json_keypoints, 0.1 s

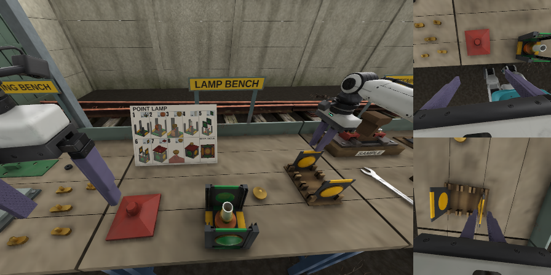R 524 -537 164, 3 0 -100, 99 -10 3, 26. L 310 199 316, 0 0 -100, 0 -100 0, 128. Base. Head -9 37. Camera 156 -13 546, 79 -12 -61, -15 -99 0
{"right": {"points": [519.7, -536.4, 284.3, 500.5, -534.3, 163.6, 546.7, -538.7, 165.1]}, "left": {"points": [310.0, 199.1, 435.5, 310.0, 125.1, 315.5, 310.0, 273.1, 315.5]}, "base": [0.0, 0.0, 0.000], "head": [-0.151, 0.651]}

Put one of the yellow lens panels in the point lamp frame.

{"right": {"points": [520.0, -535.8, 272.1, 500.8, -533.8, 151.4, 547.0, -538.2, 152.9]}, "left": {"points": [310.3, 198.8, 435.7, 310.3, 124.8, 315.7, 310.2, 272.8, 315.7]}, "base": [0.2, 0.1, 0.000], "head": [-0.152, 0.651]}
